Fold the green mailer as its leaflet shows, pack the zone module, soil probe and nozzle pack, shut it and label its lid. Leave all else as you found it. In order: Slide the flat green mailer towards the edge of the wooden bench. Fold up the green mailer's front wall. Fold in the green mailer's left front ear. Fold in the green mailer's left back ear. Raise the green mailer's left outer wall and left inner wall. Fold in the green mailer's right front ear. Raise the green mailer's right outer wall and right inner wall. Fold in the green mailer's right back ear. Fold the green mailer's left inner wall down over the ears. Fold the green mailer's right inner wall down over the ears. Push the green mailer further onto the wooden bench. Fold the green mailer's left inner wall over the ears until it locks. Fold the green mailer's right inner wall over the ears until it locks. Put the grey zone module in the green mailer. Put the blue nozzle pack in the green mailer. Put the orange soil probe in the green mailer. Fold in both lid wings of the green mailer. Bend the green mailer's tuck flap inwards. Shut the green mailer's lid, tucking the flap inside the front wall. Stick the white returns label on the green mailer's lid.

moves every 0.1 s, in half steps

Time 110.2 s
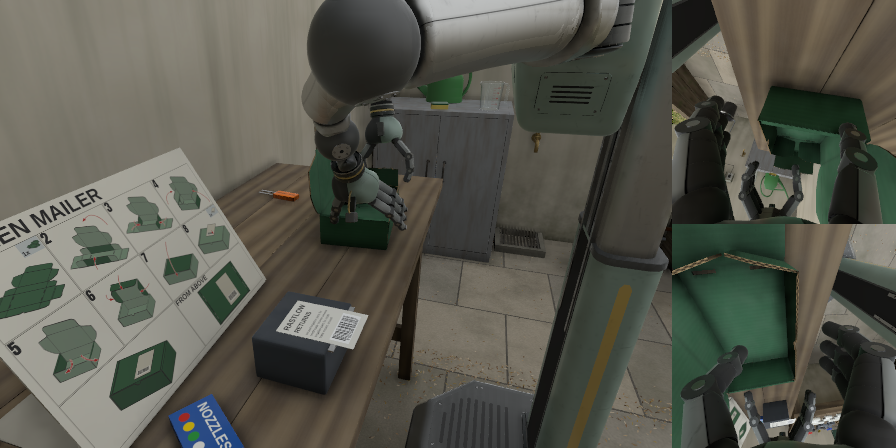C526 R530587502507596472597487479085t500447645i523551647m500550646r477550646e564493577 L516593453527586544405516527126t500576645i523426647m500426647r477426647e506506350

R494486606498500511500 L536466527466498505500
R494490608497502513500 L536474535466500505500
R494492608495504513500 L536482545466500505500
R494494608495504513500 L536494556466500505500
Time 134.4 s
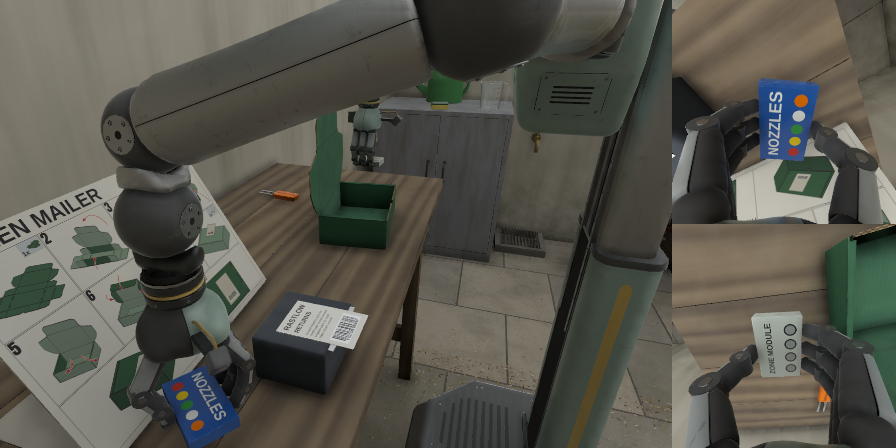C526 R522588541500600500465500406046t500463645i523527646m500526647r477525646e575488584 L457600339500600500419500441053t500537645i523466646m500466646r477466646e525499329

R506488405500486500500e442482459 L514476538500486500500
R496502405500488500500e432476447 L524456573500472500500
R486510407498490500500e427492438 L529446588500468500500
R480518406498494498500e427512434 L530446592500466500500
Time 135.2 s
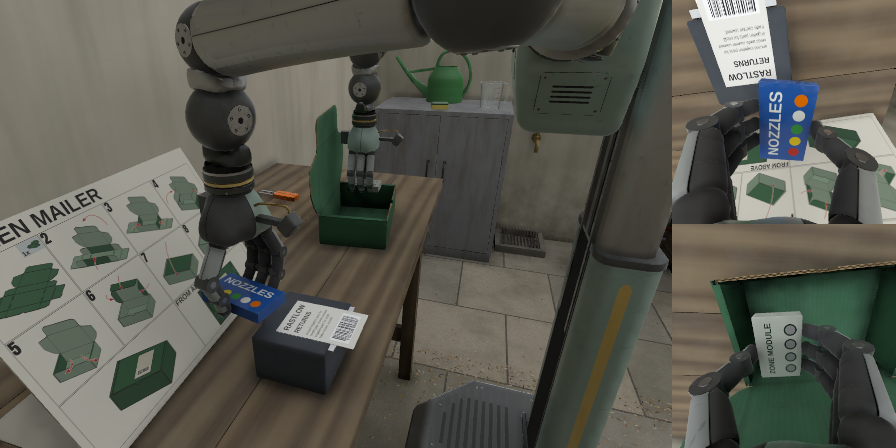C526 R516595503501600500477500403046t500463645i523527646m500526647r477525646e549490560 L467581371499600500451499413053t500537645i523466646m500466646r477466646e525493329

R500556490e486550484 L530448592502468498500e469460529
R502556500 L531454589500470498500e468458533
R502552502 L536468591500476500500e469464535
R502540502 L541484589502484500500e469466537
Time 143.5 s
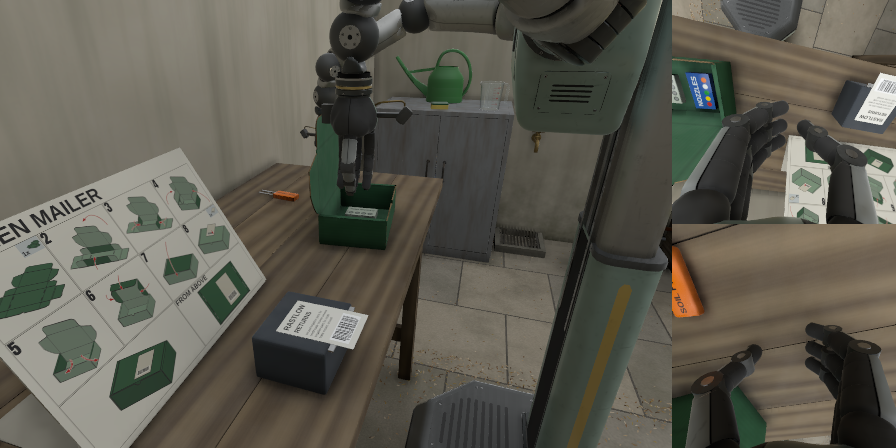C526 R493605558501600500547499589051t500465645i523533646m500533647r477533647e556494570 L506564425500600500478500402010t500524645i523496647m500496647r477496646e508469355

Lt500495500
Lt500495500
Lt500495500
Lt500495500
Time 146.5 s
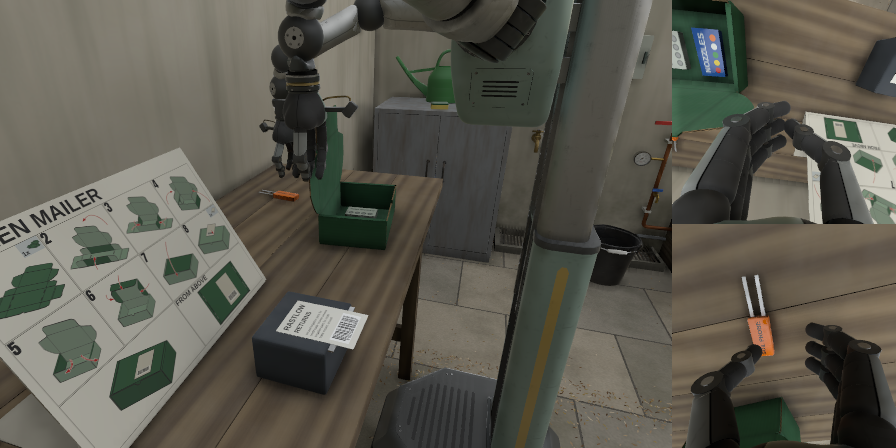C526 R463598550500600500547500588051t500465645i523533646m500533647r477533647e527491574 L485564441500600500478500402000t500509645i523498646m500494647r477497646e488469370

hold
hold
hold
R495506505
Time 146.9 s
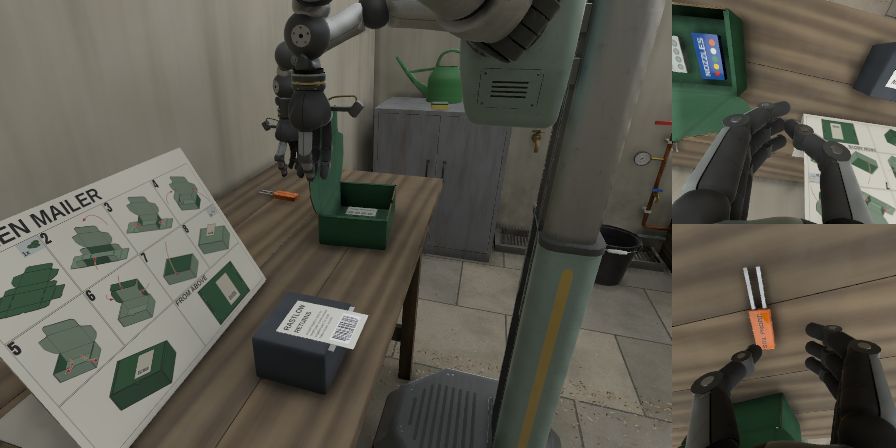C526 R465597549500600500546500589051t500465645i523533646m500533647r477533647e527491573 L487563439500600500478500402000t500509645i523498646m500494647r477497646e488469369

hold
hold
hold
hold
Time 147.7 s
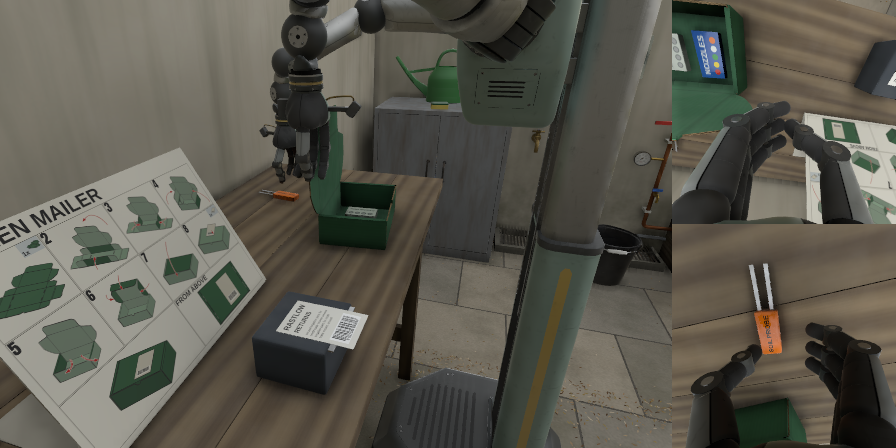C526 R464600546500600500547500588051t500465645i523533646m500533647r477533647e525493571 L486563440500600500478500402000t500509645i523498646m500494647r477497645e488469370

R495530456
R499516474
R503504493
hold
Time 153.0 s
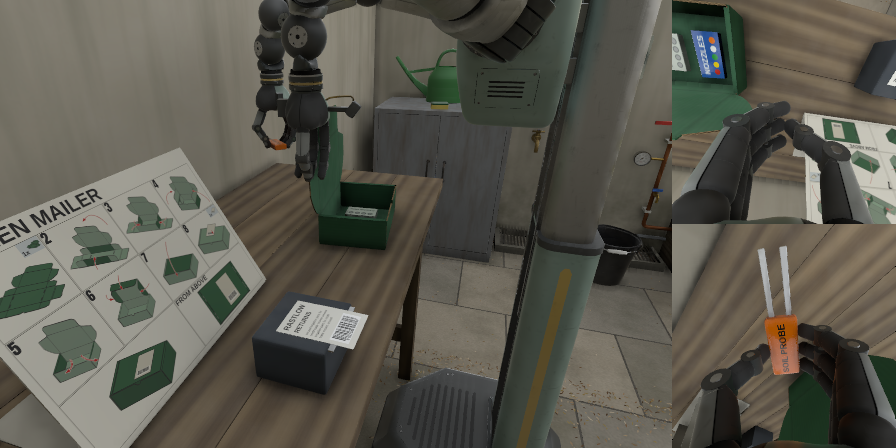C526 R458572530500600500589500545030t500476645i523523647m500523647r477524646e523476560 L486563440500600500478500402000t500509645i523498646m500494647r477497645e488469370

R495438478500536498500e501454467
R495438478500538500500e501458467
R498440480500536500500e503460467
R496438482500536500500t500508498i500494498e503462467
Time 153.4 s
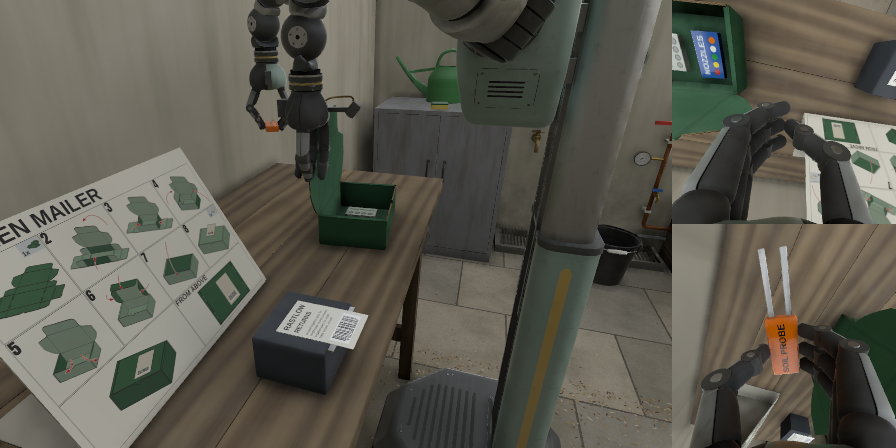C526 R457556524500600500599500515030t500476645i523523647m500523647r477524646e523465554 L486564440500600500478500402000t500509645i523498646m500494647r477497646e488469370

R496438480500538500500e502464463
R496438480500538500500e504466460
R496438480500536500500e505466458
R496436480500536500500e505468456
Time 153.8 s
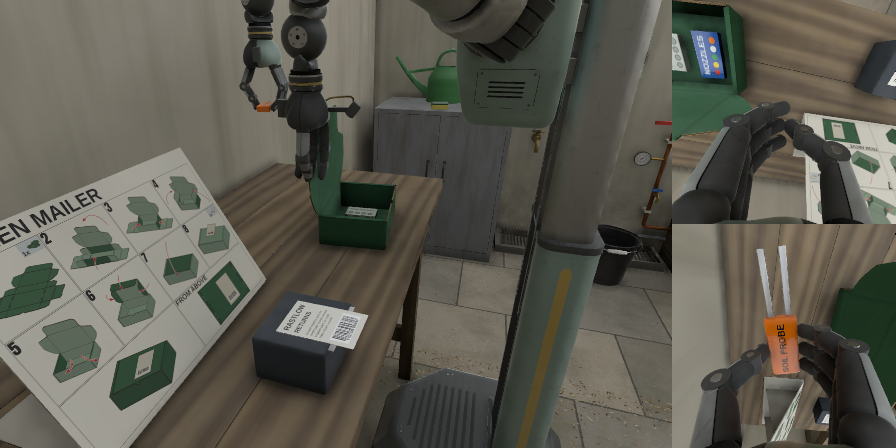C526 R455543520500600500599500486030t500476645i523522646m500523647r477524646e525457546 L486564440500600500478500402000t500509645i523498646m500494647r477497646e488469370

R498436480500538500500e505470454
R499452484500530500500e502482463
R501478494e498494480
hold
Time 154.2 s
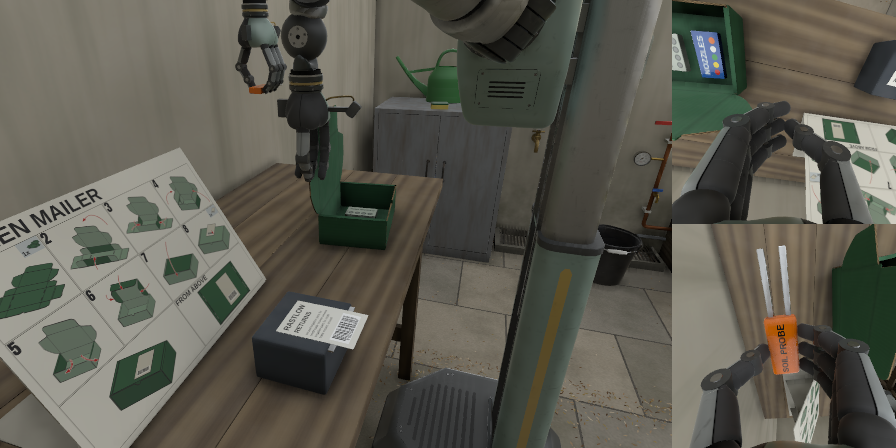C526 R454533516500600500594500466030t500476645i523522646m500523647r477524646e526452540 L486563439500600500478500402000t500509645i523498646m500494647r477497645e488469370

hold
hold
hold
hold
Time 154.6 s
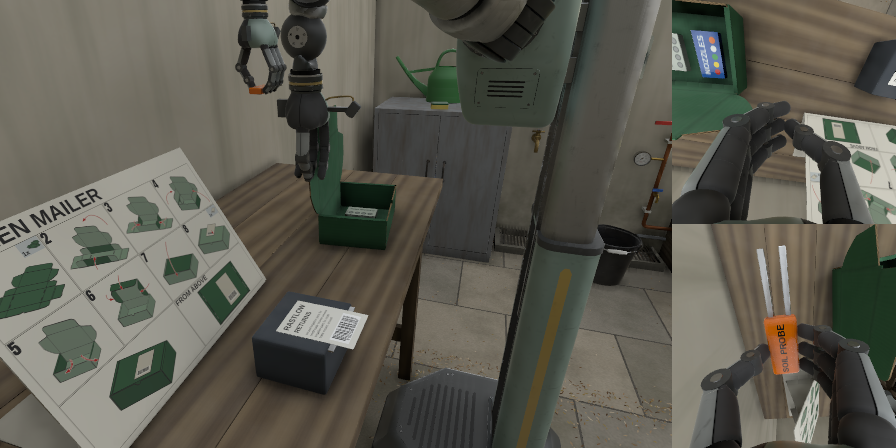C526 R454534516500600500594500466030t500476645i523522646m500523647r477524646e526452540 L486564440500600500478500402000t500509645i523498646m500494647r477497646e488469370

R506496501
hold
hold
hold
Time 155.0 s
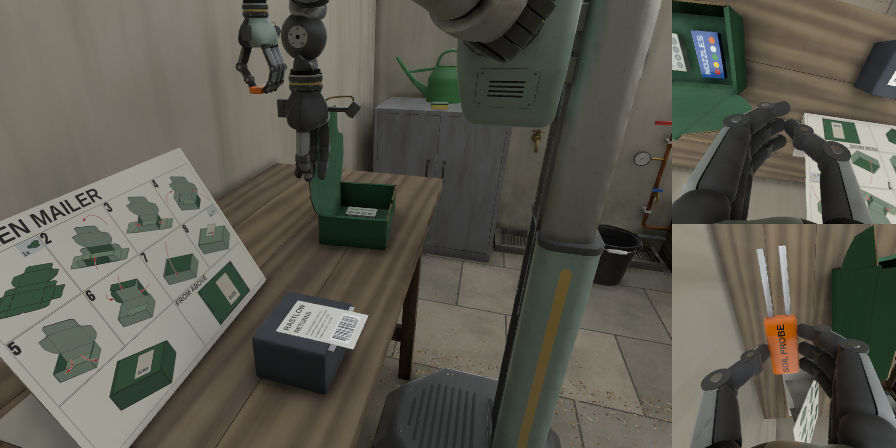C526 R454533516500600500594500466030t500476645i523522646m500523647r477524646e526452540 L486563440500600500478500402000t500509645i523498646m500494647r477497646e488469370

B497499501
B489497503
B477494506
B464491509
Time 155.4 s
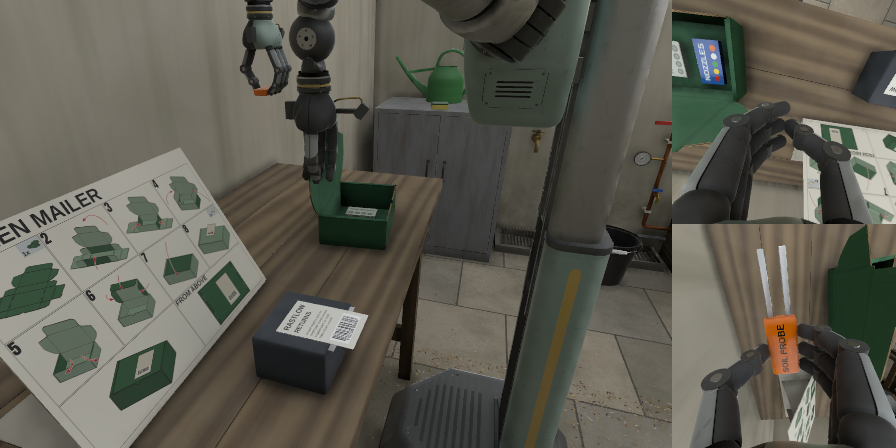C526 R459534514501600500595499468030t500476645i523522646m500523647r477524646e531451539 L492564438501600500480500402000t500509645i523498646m500494647r477497646e494468368

B454489512
B447487514
B441485516
B440485516
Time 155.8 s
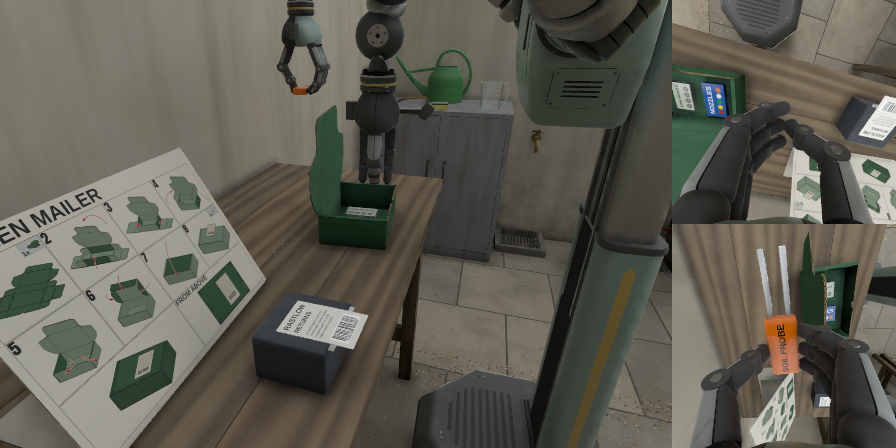C526 R484533505500600500596500472030t500476645i523522646m500523647r477524646e551451535 L520563430500600500484500401000t500509645i523498646m500494647r477497646e522468362

B441485516
B443485515
B448487514
B456489512
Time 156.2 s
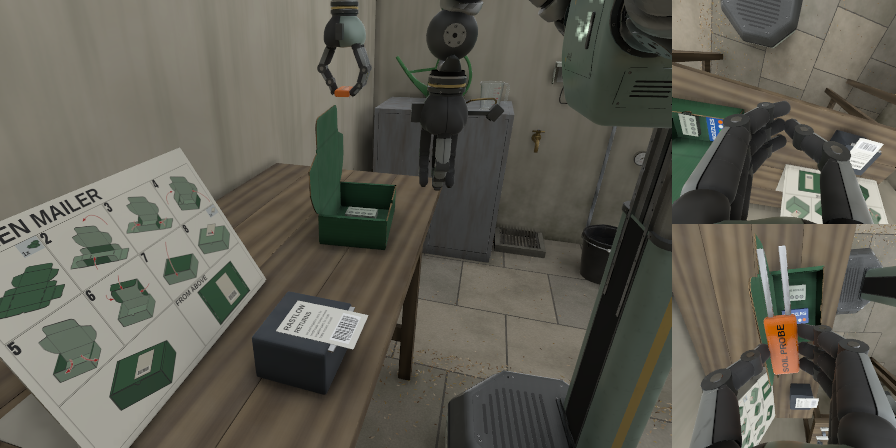C526 R507533498500600500597500476030t500476645i523522646m500523647r477524646e573452530 L547563425500600500488500401000t500509645i523498646m500494647r477497645e552469356

B466491509
B477494506
B489498503
hold
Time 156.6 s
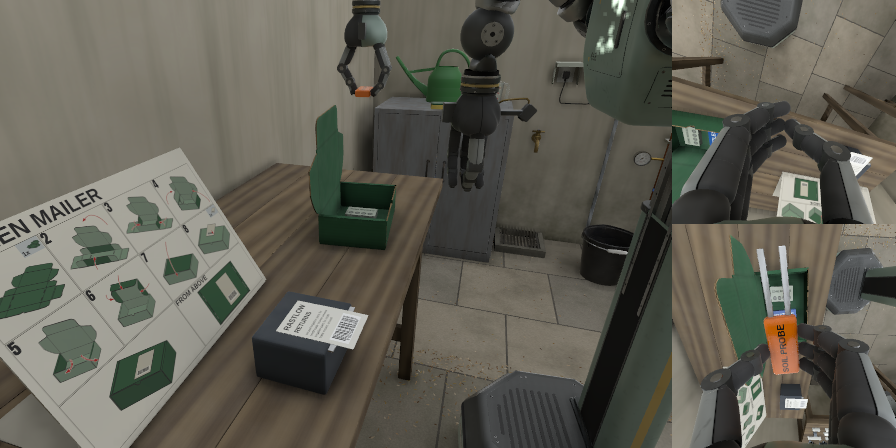C526 R515533496500600500598500478030t500476645i523522646m500523647r477524646e583452527 L556563423500600500490500401000t500509645i523498646m500494647r477497646e566469355

hold
hold
hold
hold
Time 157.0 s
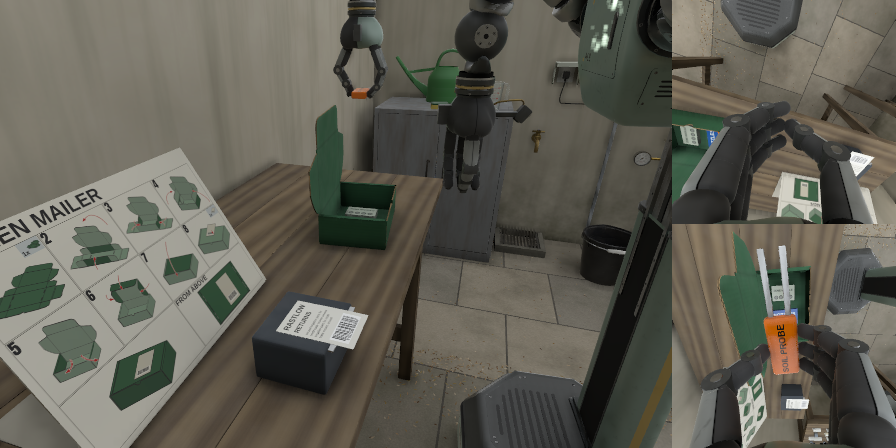C526 R514533495500600500598500478030t500476645i523522646m500523647r477524646e583452528 L555564423500600500490500401000t500509645i523498646m500494647r477497645e565469354

hold
hold
hold
hold
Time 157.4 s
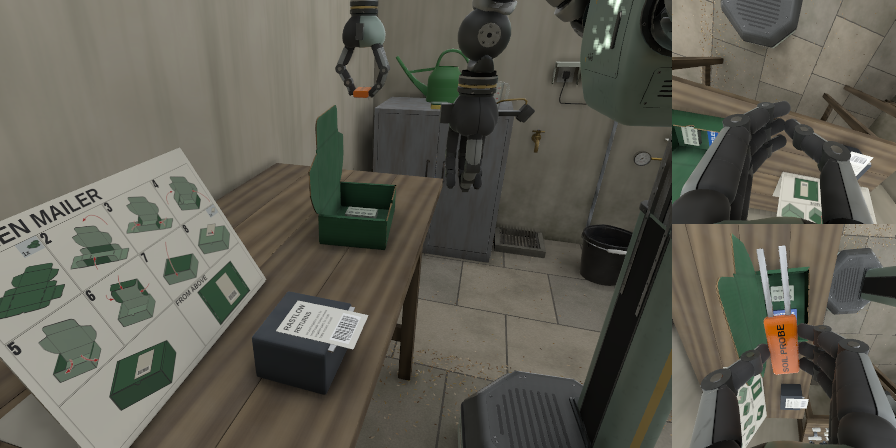C526 R514533496500600500598500478030t500476645i523522646m500523647r477524646e583452528 L555564423500600500490500401000t500509645i523498646m500494647r477497646e565469354

R502540491 L480496512502516502500
R505580483 L460492523503532503500t500500499i500497500m500500499r500497501
R504598479 L450492527503536503500t500508500i500488501m500491500r500488502
R502596479 L450492527505536503500t500515500i500481501m500483500r500483501
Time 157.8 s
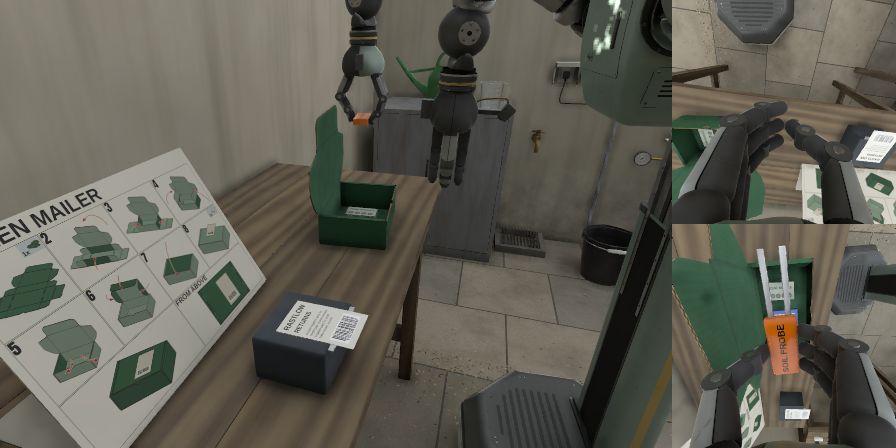C526 R514550492500600500598500478030t500476645i523522646m500523647r477524646e579459529 L546562428499600503468502405004t500512645i523491646m500490647r477491647e563468357

R501598477 L450492525505538503500t500515500i500483501m500484500r500484500
R503596477 L452492523503538503500t500511500i500488500m500489500r500488500e487492523
R504594479 L454492524505536505500e489490525
R504594481 L452492526505536505500
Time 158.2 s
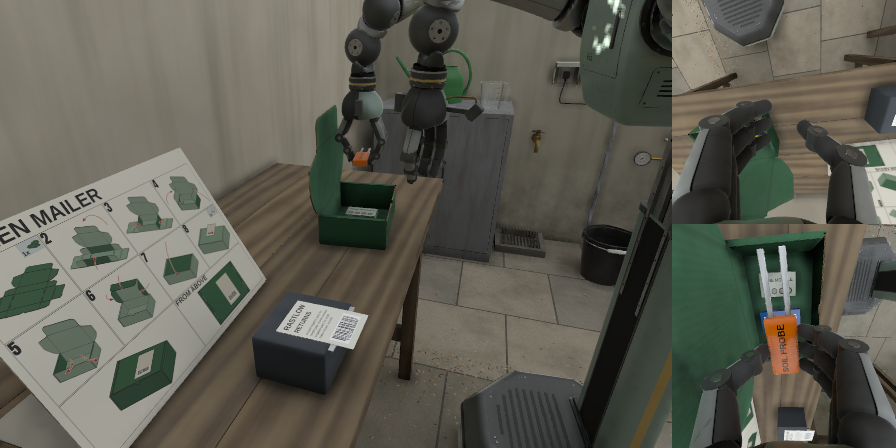C526 R514572487500600501598500478030t500476645i523522646m500523647r477524646e574472526 L535561433498600507443504418030t500525645i523477647m500477647r477477647e561467361

R502592481 L452492524503536503500
R503590483 L450492525503536503500
R502582489498500500500 L450494525505536503500
R503572495 L450494525505538505500
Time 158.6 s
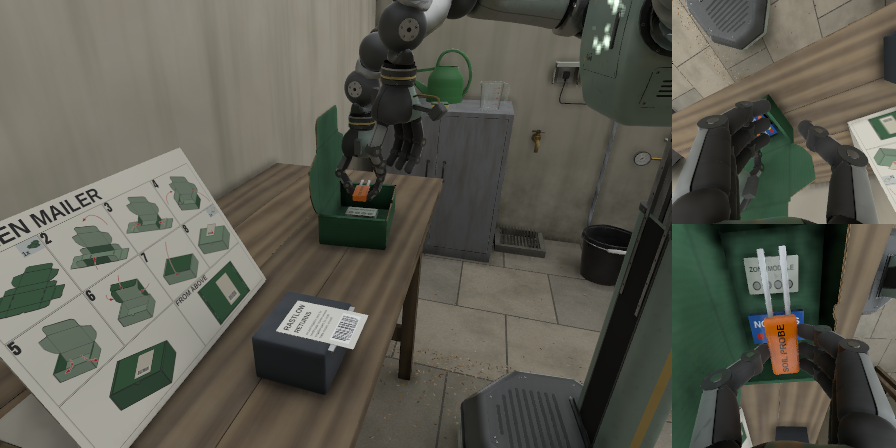C526 R513592483501600500598499478030t500476645i523522646m500523647r477524646e570486522 L523560439498599511422505437031t500526645i523476647m500476647r477476647e558466367

R504566499 L450492525505538505500
R504560499e495556487 L452490526505536503500
R502550502 L452492526505536503500e484492542
R502540502 L452492524503536505500
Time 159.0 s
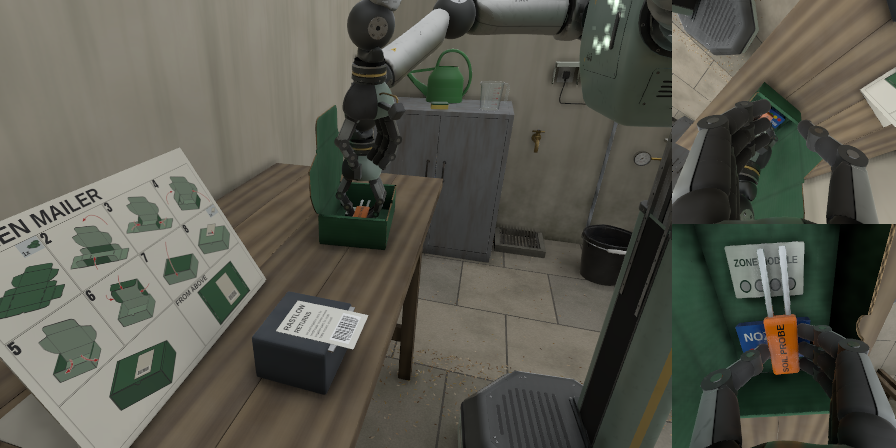C526 R513605483500600500598499478030t500476645i523522646m500523647r477524646e570496520 L512559444499599515408505462031t500526645i523476647m500476647r477476647e555466374

R502530502 L450490525503538505500
R505524503t500506498i500496499m500496499r500497499 L452494524505538503500
Rt500502500i500499500m500499500r500499500e499524496 L452492526505536503500
R504500501t500499500i500501500m500501500r500501500 L450492525503536505500
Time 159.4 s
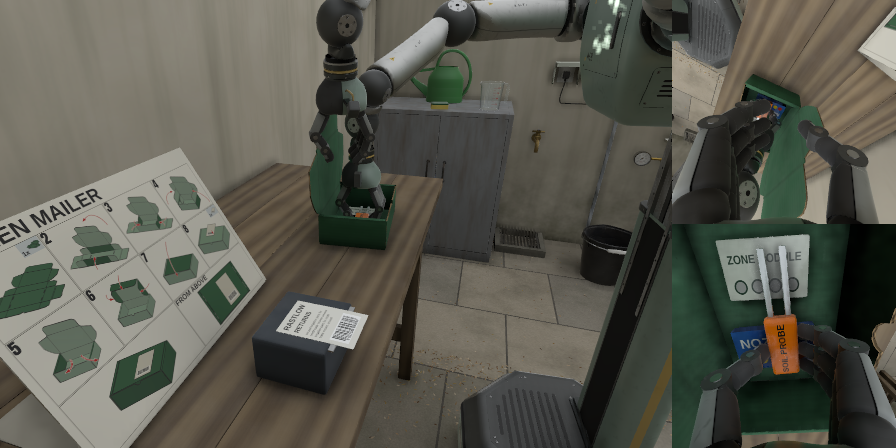C526 R513608483500600500598500478031t500475645i523523646m500523647r477524646e570501519 L500557450502598518401503489032t500526645i523476647m500476647r477476647e552465384

R504482501 L448492525503536505500
R504460501t500499500i500501500m500501500r500501500 L450492525505536503500e482516561
R503438503t500499500i500501500m500501500r500501500 L452492524505536503500e482520567
R505426503t500497500i500503500m500503500r500503500 L456492524503534503500e484522571
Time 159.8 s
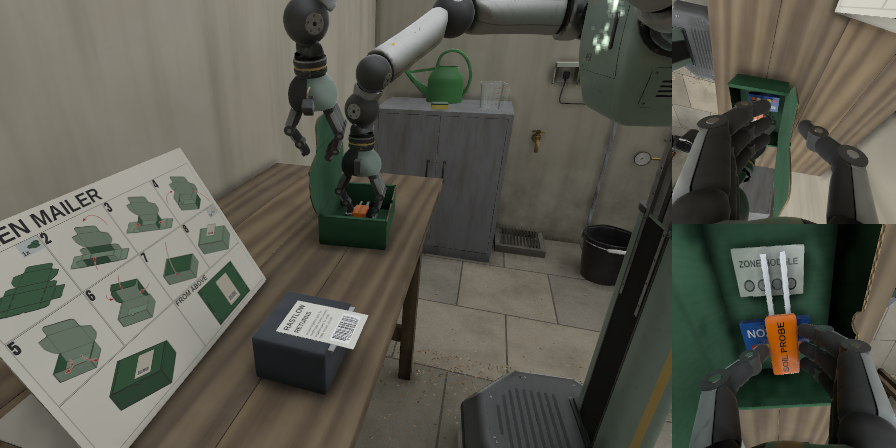C526 R513601483500600500598500478033t500474645i523524647m500525647r477526647e570496522 L490556454504598520401502514032t500526645i523476647m500476647r477476647e549467396

R511420514t500496500i500503500m500504500r500504500 L475494516503522503500
R518422529496500501500t500501500i500499500m500498500r500498500
R526426548494500501500t500504500m500497500r500498500
R534432562492500502500t500508498i500496499m500495499r500496499
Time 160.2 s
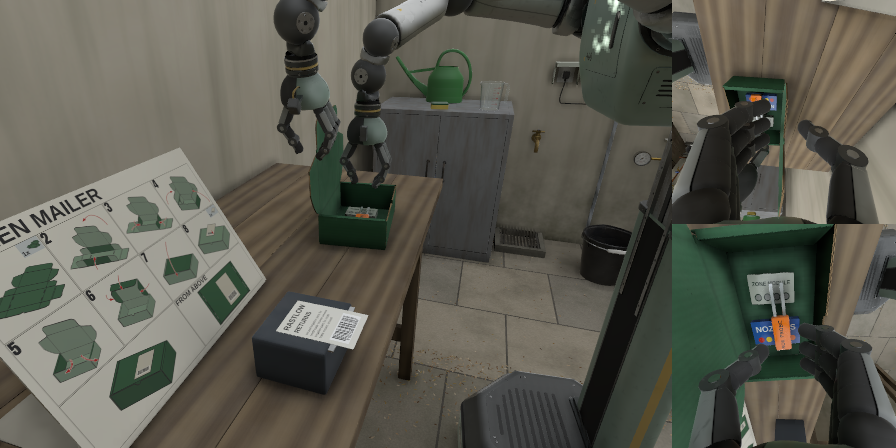C526 R517583490499600497598500478033t500474645i523525647m500525647r477526646e572484534 L486556456505598521403500523032t500526645i523476647m500476647r477476647e548468401

R534436573492502502500t500501500i500499500m500499500r500498500e529456590
R526438576492502502500e536456582
R514438577492500500500
R504436577494500499500
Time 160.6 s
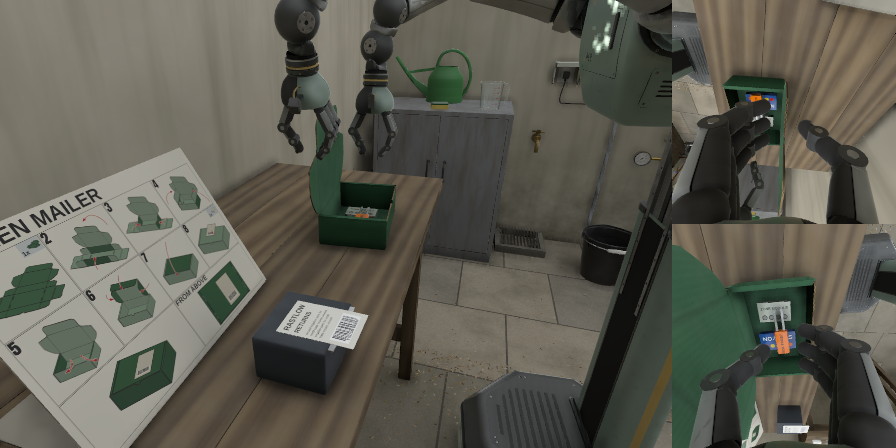C526 R522569507498600491597500477032t500475645i523524647m500524647r477524646e580474554 L486556456505598521403500523032t500526645i523476647m500476647r477476647e548468401

R492440577494500501500
R480446578492500502500
R463460575492502502500
R446472571492502502500
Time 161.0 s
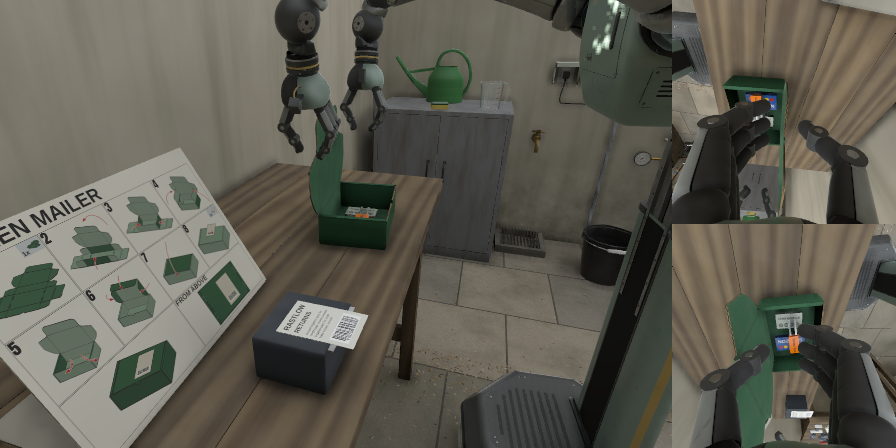C526 R515559524496599485597500476032t500475645i523524647m500524647r477524646e586469563 L486556456505598521403500523032t500526645i523476647m500476647r477476647e548468401

R434484567490500502500
R433490559490500502500
R460494535
R490494510 L504498499
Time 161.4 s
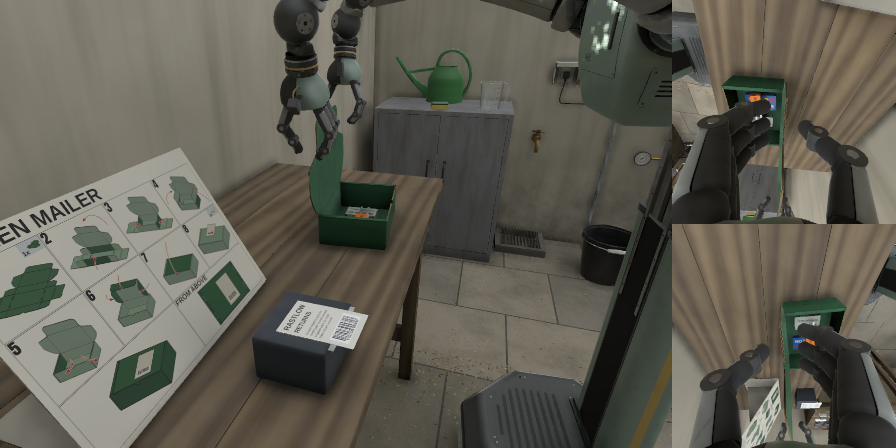C526 R504557534496598479597499476032t500475645i523524647m500524647r477524646e583472558 L486556456505598520403500523032t500526645i523476647m500476647r477476647e548468401

hold
hold
hold
hold
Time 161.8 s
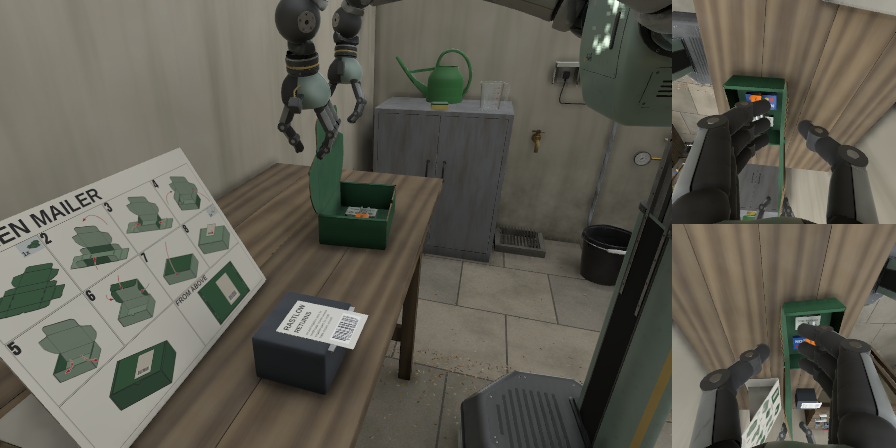C526 R504556534495598480597500476032t500475645i523524647m500524647r477524646e583472558 L486555456505598521403500523032t500526645i523476647m500476647r477476647e548468401

R502502498 L502502500
R501502496
hold
hold
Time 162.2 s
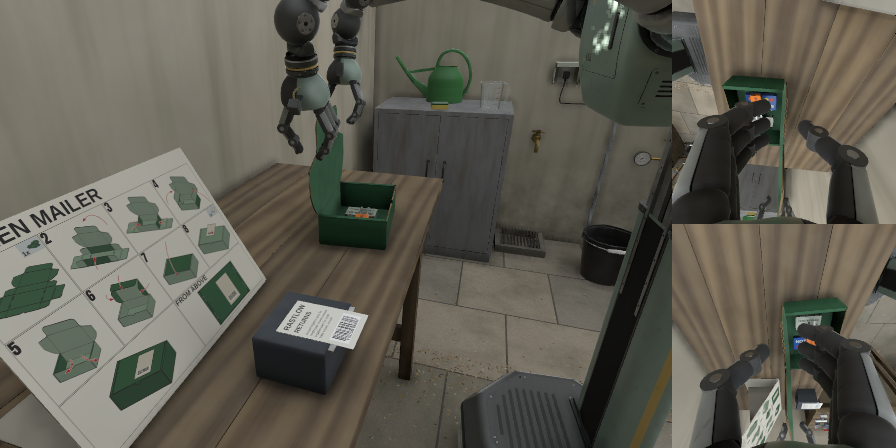C526 R503557534495598480597500476032t500475645i523524647m500524647r477524646e583472557 L486556456505598521403500523032t500526645i523476647m500476647r477476647e548469401

hold
R501524496500500498500t500503500i500497500m500496500r500497500 L505524505500500498500t500497500i500503500m500504500r500504500
R498550492499498496500i500499500m500499500r500499500 L504550509i500501499m500502499r500502499
R498560490t500509498i500496499m500496499r500496499 L502560512499500496500t500491498i500504499m500505499r500505499
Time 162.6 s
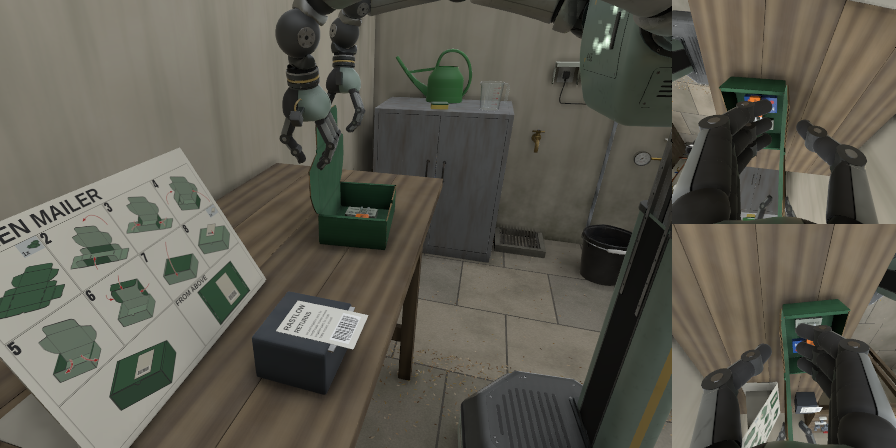C526 R503564533497598480597498477028t500477645i523523647m500522647r477523646e581475556 L487563458506598520403502523027t500523645i523478646m500479647r477479646e547472403

R498552488500498498500t500502500i500498500m500498500r500498500 L502554510t500498500i500502500m500503500r500503500
R502542489t500504500i500496500m500495500r500496500 L506544509t500496500i500503500m500504500r500504500
R504534491t500503501i500496501r500496501 L508536507t500497501i500503501m500504501r500504501
R505520493t500504500i500496500m500495500r500496500 L507522505i500504500m500505500r500504500
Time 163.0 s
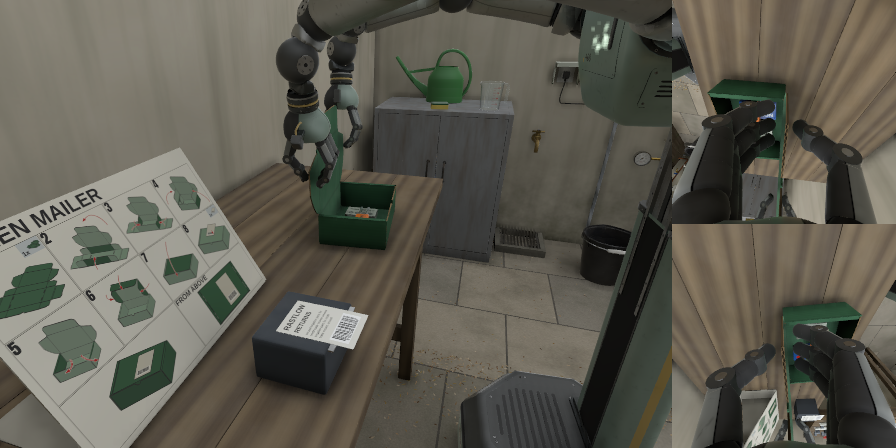C526 R502573531498598479597497478019t500481645i523518647m500518646r477519647e578481554 L487573460507598520403503523018t500519645i523481646m500483647r477483647e545478405

R505510497t500504500i500495500m500495500r500495500 L504510501t500496500i500504500m500505500r500505500
Rt500505500i500495500m500495500r500495500 Lt500495500i500505500m500506500r500506500
Ri500495500m500495500r500495500 Lt500495500m500505500r500505500
Rt500504500i500495500m500495500r500495500 Lt500495500i500504500m500506500r500505500
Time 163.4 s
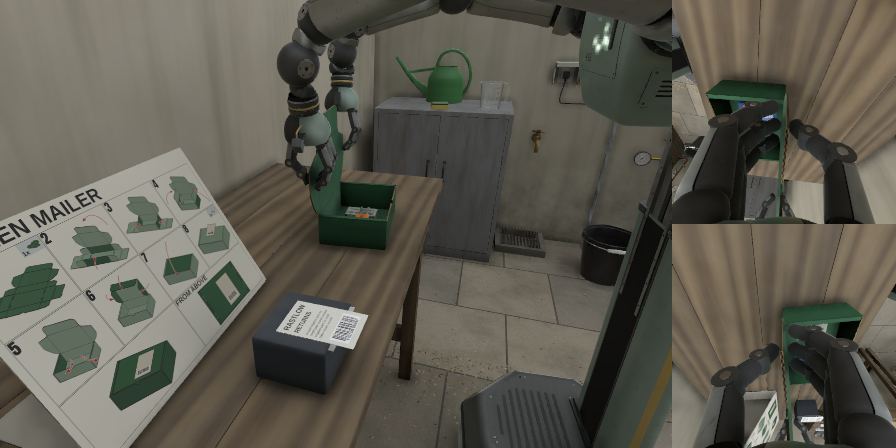C526 R503574530498598479597497478009t500486645i523513647m500512647r477513647e578482554 L487574460507598520403502523007t500514645i523486646m500489647r477489647e545479405

Rt500505500i500495500m500495500r500495500 L504498499t500495500i500505500m500506500r500505500
Ri500495500m500495500r500495500 Lt500495500m500506500r500505500
R504498499500502500500t500505500i500495500m500495500r500495500 L504498499500498500500t500495500i500505500r500505500
R510498498500516502500t500502500i500495500m500495500r500495500 L510498500498486500500t500501500i500505500m500501499
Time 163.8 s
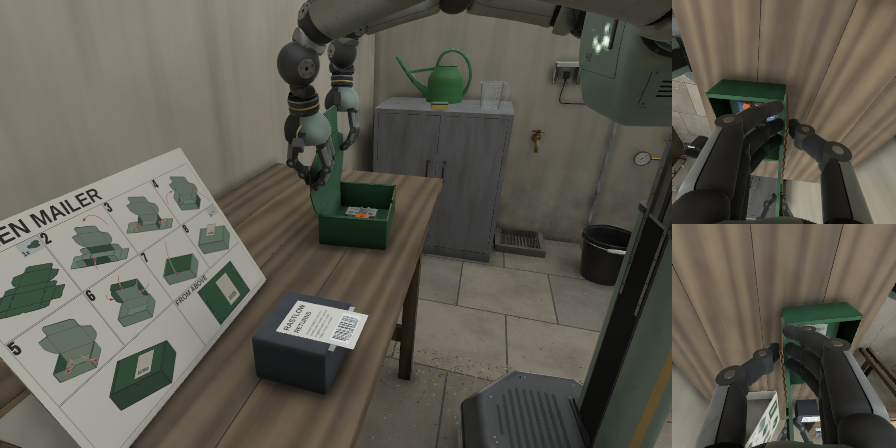C526 R503574530497598480597498475000t500490645i523508647m500508647r477508647e578482554 L487574460507598520402502521000t500511646i523491647m500493648r477493647e545479405

R515498495500530502500t500505498i500497499m500497499r500498499 L516500499498472502500i500505500r500501499
R517498492500536502500t500512494i500495497m500495497r500495497 L520500500500464502500t500495498i500501499m500504498r500503498
R517498492500536502500t500519490i500493496m500492495r500491495 L520500500500462502500t500487494i500503498m500508497r500506497
R517498492498536502500r500490495 L518498500500462502500t500480491i500506497m500510496r500510496
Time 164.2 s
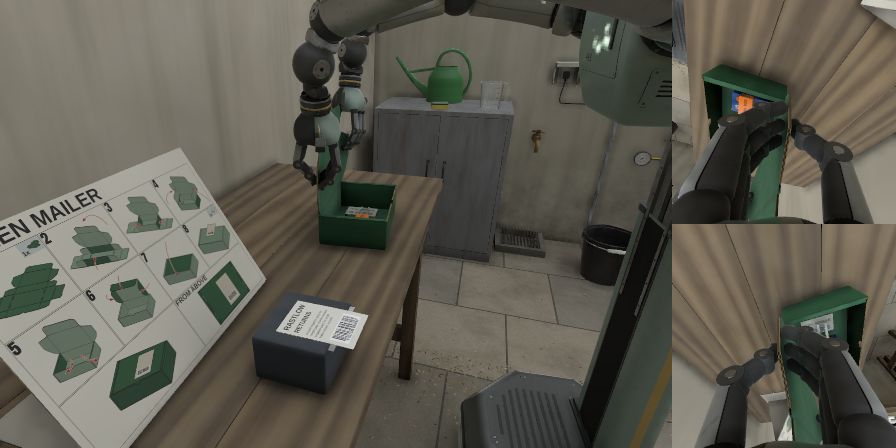C526 R506574529491598482587499451000t500491644i523505646m500506646r477508647e582483562 L490574460500598520400501494000t500511645i523495645m500495647r477493647e545480397

R517498492498536502500m500490496r500489495e510504520 L518498500502464502500t500479490i500507497m500511496r500512496
R514496491498536502500t500518491 L519498502502464502500m500511495r500512495
R514496489498538500500 L517500505502462500500i500505498m500512495
R514498489498538500500 L517500505502464500500
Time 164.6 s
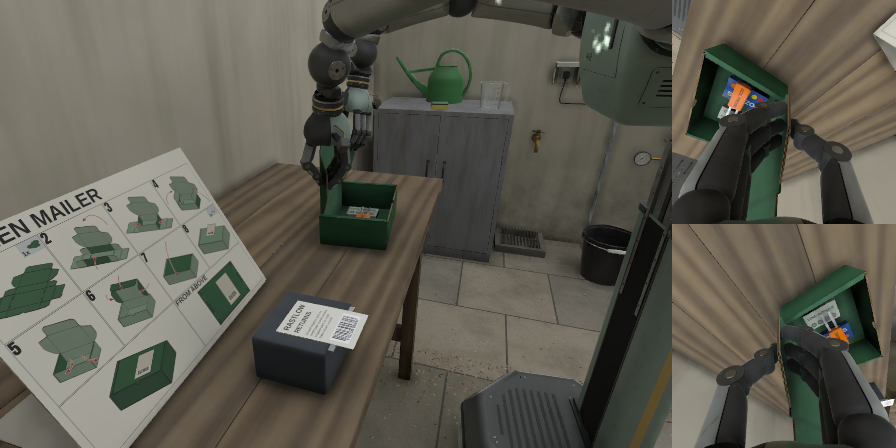C526 R508574528485598484572499431000t500491644i523505645m500506646r477508647e586484568 L493574460494598521405501470000t500510645i523496645m500495647r477494647e546481391

R512498487498536500500 L518500506502464500500
R512498487496536501500 L518500506504462499500
R514500487496536501500 L518500506504464499500e501504494
R512500487496536501500 L516500509504464499500
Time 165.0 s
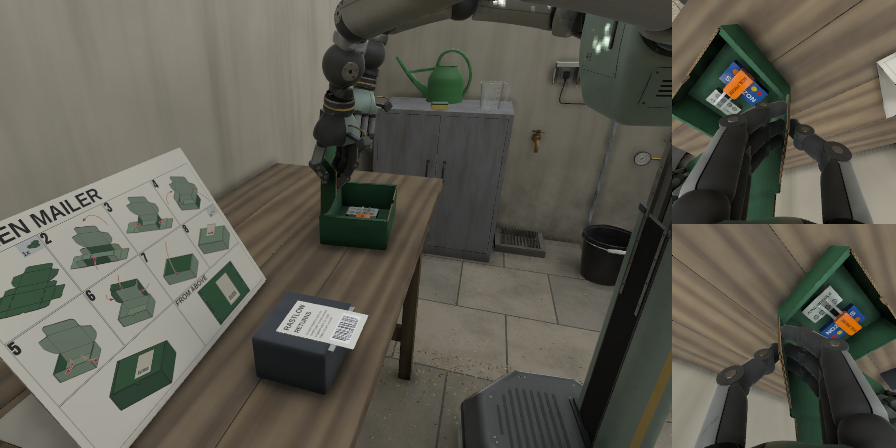C526 R510575525480597487547498412000t500491644i523505646m500506646r477508646e587486571 L496574461488597520419502442000t500510645i523495645m500495647r477494647e546483387

R509498486494536501500 L514500509504464501500
R509498486492536502500 L514500509506464501500
R507500484493536504500 L514500509508464498500
R507500484495536503500 L512500510508464498500
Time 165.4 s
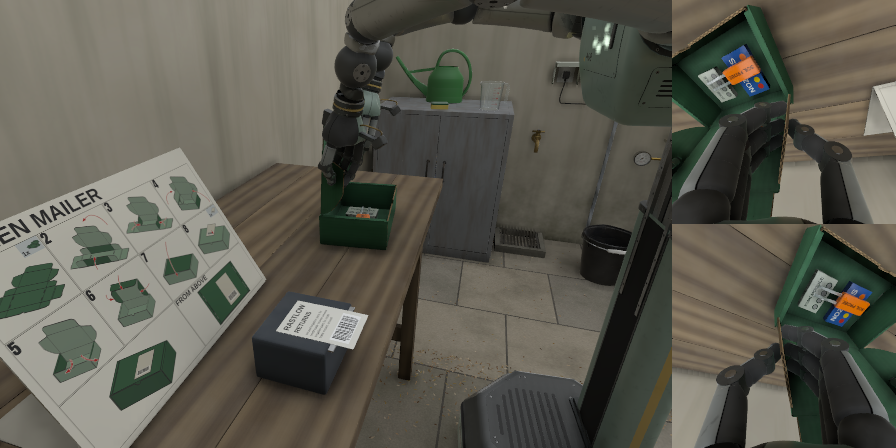C526 R512575523475596489521495402000t500491644i523505646m500506646r477508646e588489573 L499574463482596521438505422000t500510645i523495645m500495647r477494647e546485385

R509498486494536501500e497502497 L513500512506464499500
R507500486492536502500 L513500512508464500500
R503500487491534504500 L511500512510464500500
R503500485491534504500 L509500512510464500500t500481490i500507496
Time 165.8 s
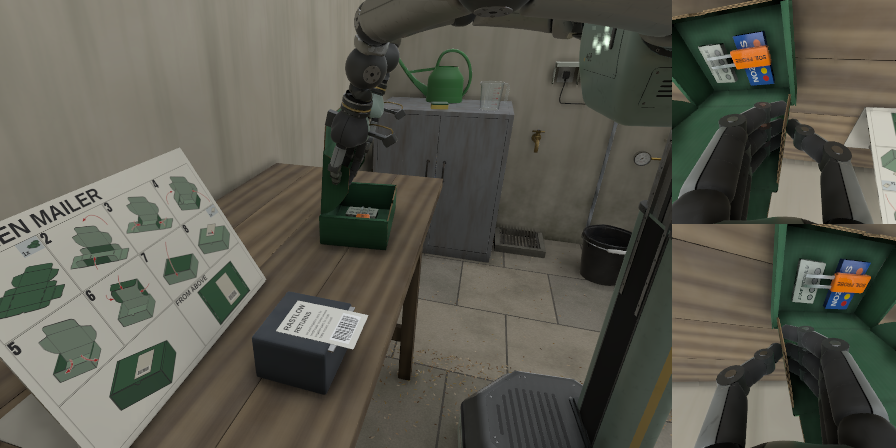C526 R512575520470595491495489401000t500491644i523505646m500506647r477507646e588490573 L500574465477595521462511408000t500510645i523495645m500495647r477494647e546487384

R503498485491534504500 L509500512511466502500
R503498485491536506500 L509500512511466502500
R505498487491534506500 L508500510510468500500e497508507
R504498491495520503500 L508500509506480501500e498500509
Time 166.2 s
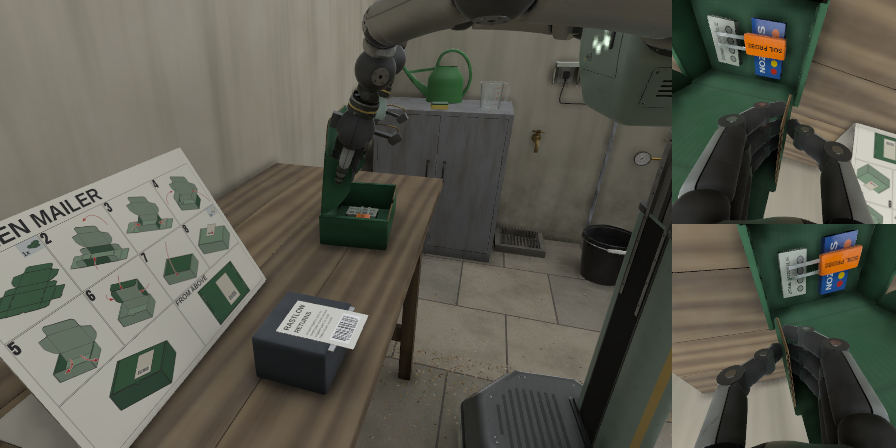C526 R513575518465594493471483406000t500491644i523506646m500506647r477507646e588492574 L502575467472594521485518403000t500510645i523494645m500495647r477495647e546489384

hold
L502500502m500512494r500509496
hold
R502500498499498504500 L504502499502502502500
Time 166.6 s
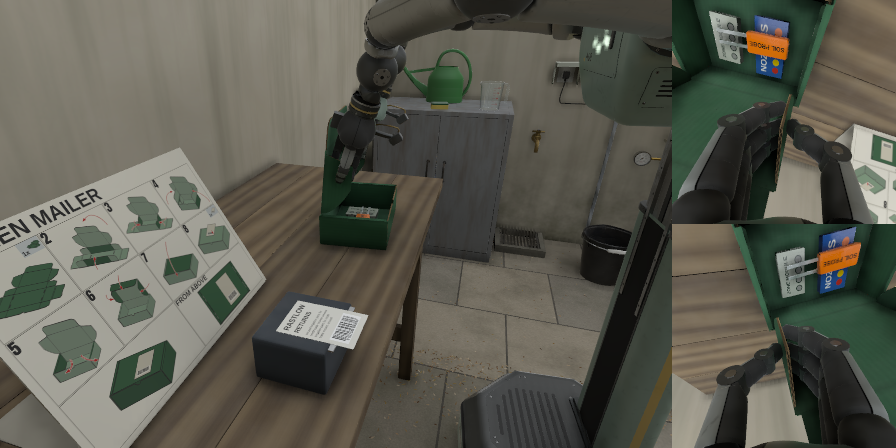C526 R512575517465593494470482406000t500491644i523506646m500506647r477507646e588493573 L502575468471593521486518403000t500510645i523494645m500495647r477495647e546489384

R514506497499498516500 L516508497507502513500
R525512495500496529500 L527516494512504526500
R533516493499494535500 L533520493515506532500
R533518493500494537500 L531522493515506534500
